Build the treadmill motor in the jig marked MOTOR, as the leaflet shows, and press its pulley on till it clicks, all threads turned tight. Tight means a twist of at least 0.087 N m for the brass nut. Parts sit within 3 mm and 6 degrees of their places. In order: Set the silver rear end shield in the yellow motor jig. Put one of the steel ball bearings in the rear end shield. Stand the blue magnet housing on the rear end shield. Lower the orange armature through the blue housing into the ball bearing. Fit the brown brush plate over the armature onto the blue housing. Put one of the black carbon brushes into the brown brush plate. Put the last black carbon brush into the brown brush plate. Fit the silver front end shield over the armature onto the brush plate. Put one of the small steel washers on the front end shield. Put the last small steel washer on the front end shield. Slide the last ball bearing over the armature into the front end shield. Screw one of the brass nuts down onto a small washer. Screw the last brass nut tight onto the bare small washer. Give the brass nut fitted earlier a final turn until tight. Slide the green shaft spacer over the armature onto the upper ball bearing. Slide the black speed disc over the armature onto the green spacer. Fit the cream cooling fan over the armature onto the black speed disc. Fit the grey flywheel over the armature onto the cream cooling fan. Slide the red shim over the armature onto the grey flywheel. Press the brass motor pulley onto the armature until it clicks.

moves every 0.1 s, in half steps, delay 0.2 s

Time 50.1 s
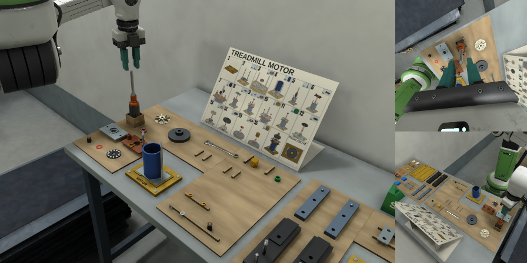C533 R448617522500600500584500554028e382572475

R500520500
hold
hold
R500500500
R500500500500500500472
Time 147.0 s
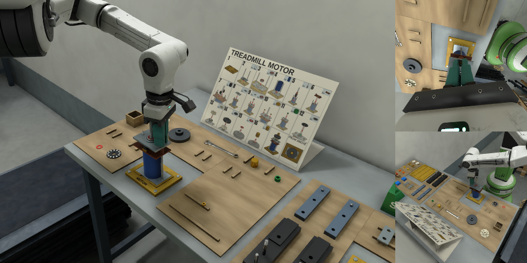C533 R481636441500600500466500406009e416553486

hold
hold
hold
hold
R499500498500494500500
R499498498500456500500
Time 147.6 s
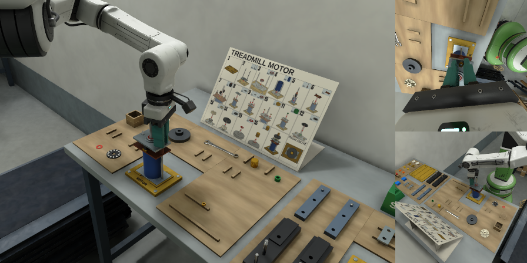C533 R481637441500600500467500406016e416553486

R500496500500412500500
R500496500500386500500
R500498500500380500500
R500500500500380500500
R500500500502380499500
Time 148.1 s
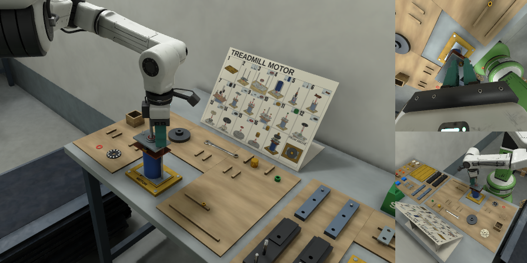C533 R481636441500600500519500402016e413559485

R500500500502380499500
R499498498500380500500
R500498500500380500500e483566472
R500500500500382500500
R499500498500382500500
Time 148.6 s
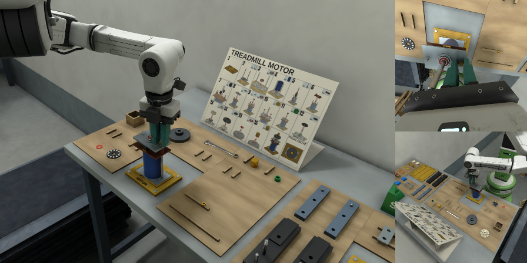C533 R481636441500600500596500472016e408574480

R500500500500380500500
R500500500500380500500
R500500500500380500500
R500500500501380502500
R500500500500380500500
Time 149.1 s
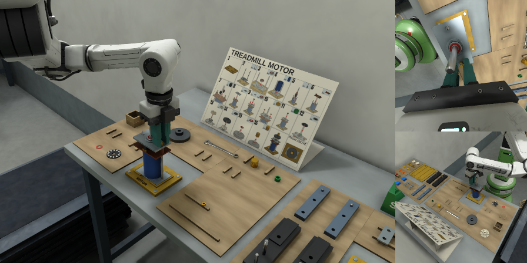C533 R481636441501600500569500572016e404591471

R499500498500384500500e503548462
R499500498500390500500e505524480
R500500500500392500500e503510491
R500500500500392500500e503504497
R500500500500390500500e502500499
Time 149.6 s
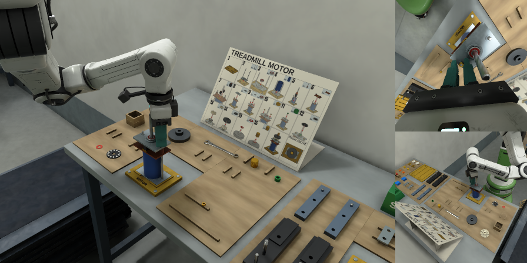C533 R481636441500600500471500596016e405604461

R500498500500390500500e503512489
R500498500500390500500e504516484
R500500500500386500500e502508491
R500500500500382500500e500500500
R500500500500380500500e500500500
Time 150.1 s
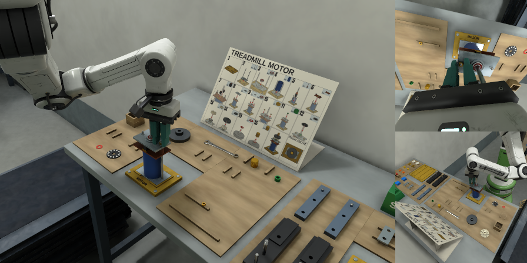C533 R481636441500600500404500527016e405607459

R500500500500380500500e500500500
R500500500499380498500e498500501
R500500500499398498500e498500501
R500498500500444500500
R499498498500482500500
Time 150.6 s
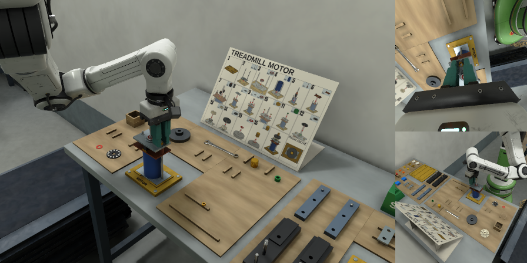C533 R481636441500600500431500428016e405607458

hold
hold
Re499488511
R500500500500500500484
Re499488511
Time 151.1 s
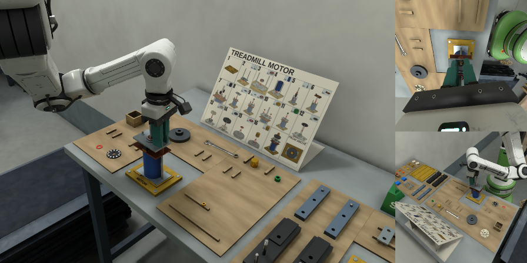C533 R481636441500600500451500413016e405608458

hold
R500500500
hold
hold
R500500500500508500500
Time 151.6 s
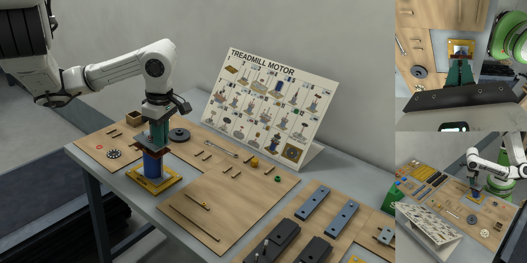C533 R481636441500600500451500413009e405605460

R500500500500548500500
R500500500500590500500
R500500500500612500500e498434551
R500500500500616500500
R500500500500616500500
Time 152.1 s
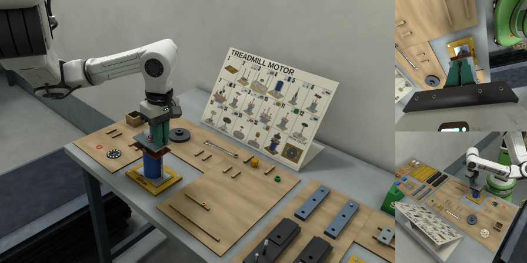C533 R481636441500600500419500441009e405601464

R499500498500616500500e508434541
R499500498500616500500
R499500498500616500500
R499500498500616500500
R499500498500616500500e516440527
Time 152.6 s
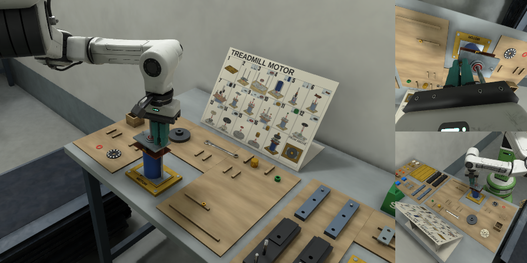C533 R481636441500600500409500542009e406583476

R498500499500616500500
R498500501500616500500
R498500501500616500500
R498500501502618499500e522444517
R498500501502618499500
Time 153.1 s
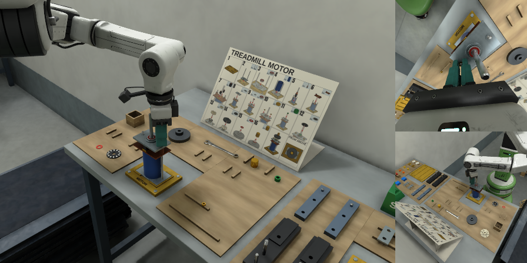C533 R481636441500600500481500598009e410568482

R498500501502616501500
R498500501501614502500e519466507
R498500501501612502500e507484504
R498500501500610500500e499504498
R499500502502610499500e499504498
